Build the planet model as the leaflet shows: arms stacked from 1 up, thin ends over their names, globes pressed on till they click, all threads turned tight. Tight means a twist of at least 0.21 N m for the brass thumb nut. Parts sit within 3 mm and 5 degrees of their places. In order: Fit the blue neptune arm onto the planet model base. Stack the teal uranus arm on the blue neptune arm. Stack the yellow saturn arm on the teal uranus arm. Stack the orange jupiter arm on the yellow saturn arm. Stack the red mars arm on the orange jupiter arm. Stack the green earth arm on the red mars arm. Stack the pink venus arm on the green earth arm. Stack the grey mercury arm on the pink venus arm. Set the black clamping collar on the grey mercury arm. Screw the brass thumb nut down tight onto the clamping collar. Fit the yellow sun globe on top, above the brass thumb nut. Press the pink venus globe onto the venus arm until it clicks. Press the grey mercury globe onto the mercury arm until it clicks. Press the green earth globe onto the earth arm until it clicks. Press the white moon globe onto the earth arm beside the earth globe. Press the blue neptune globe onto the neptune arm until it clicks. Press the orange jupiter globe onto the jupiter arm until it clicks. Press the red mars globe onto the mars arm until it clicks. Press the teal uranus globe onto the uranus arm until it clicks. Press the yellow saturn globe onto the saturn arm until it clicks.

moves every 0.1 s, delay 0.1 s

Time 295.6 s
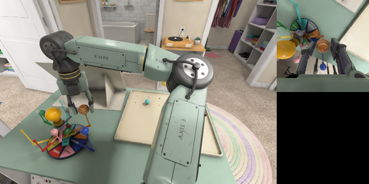C537 R445589340501600500594499533050e532542320

R503480501
R507475503
R518479505
R530487508500500500482
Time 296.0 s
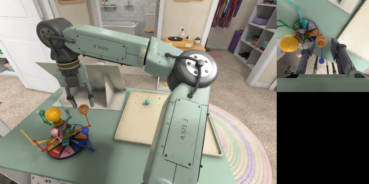C537 R448580341500600500594500533050e532539319

R544495512
R554503515
R557509516e540519483
R559513516
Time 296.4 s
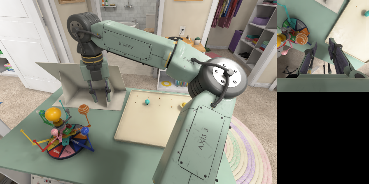C537 R468579347500600501594500533032e545541313

R557515516500499500500
R558517516
R558518516e529508473
R558518516e525503472
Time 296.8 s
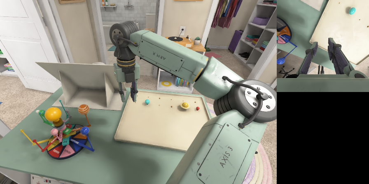C537 R493586354499600500594500534032e561550304

R557516515e522508476
R559517517500499499500e520511478
R559518516e515501477
R558518516e512500480
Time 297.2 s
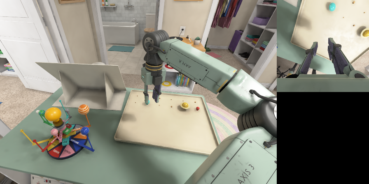C537 R515592360500600500594500535032e571554293

R558517516
R557517516
R557517516500499500500
R557517516
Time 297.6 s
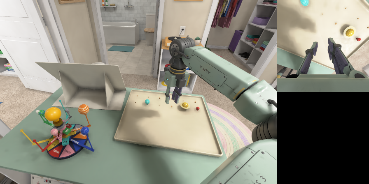C537 R543601368500600500594500535032e576556286

R557518516
R557518516
R552518515
R546518514
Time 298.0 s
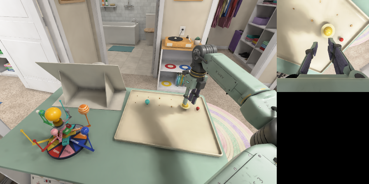C537 R568608374499600499593501536032e578562286

R538517512
R528514510
R517510506
R508508504
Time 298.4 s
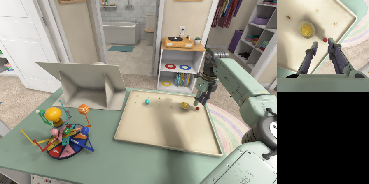C537 R582615378499600499593501536032e577566289

hold
R500502501
hold
R500500500
